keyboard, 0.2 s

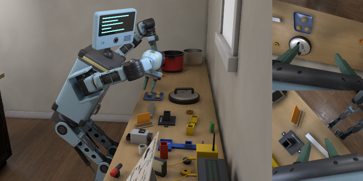R 54 623 1789, -31 93 -22, -77 -11 63, 44. L 124 483 2216, 21 98 -4, 17 1 99, 110. Base. Camera 792, -1 33 94, 100 3 0

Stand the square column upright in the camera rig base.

R> d11 f16 w26 k5 q14
